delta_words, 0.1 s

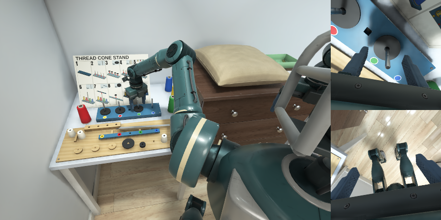R 446 353 400, 0 100 0, 87 0 -50, 110. L -132 592 715, 0 100 0, 76 0 64, 66. Base. Camera 1417, 3 66 75, 100 -4 0

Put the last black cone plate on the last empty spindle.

R right 0 L left 3 up 26 near 29 tipnear 1 cw 4 B500500500
